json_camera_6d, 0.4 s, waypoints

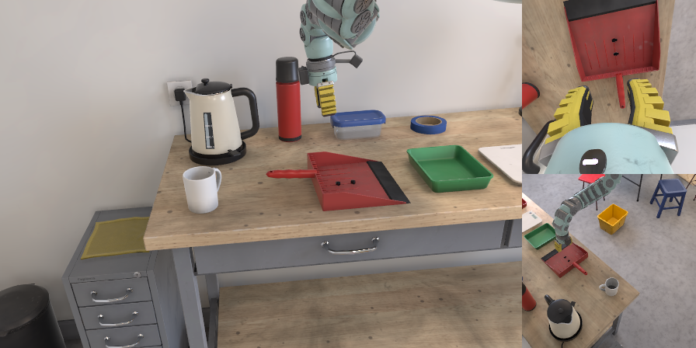R 162 -168 1171, 17 88 44, 6 44 -90, 48. Camera 593, -7 -89 -44
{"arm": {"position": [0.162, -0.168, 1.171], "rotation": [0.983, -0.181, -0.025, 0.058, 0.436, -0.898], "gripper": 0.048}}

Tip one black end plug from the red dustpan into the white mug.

{"arm": {"position": [0.078, -0.122, 1.164], "rotation": [0.976, -0.213, -0.038, 0.060, 0.434, -0.899], "gripper": 0.047}}
